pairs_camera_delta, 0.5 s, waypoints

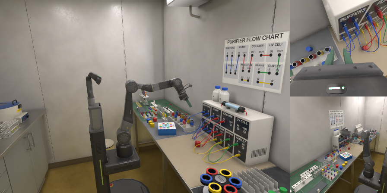R 376 72 1432, 54 83 15, -9 23 -97, 29. Base. Camera 683, -4 -97 -23

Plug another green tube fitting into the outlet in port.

position x=-87 y=-18 z=+91 rotation rx=+1.6 ry=+32.0 rz=+7.6 | base forward=+0 left=+0 turn_left=+0.0
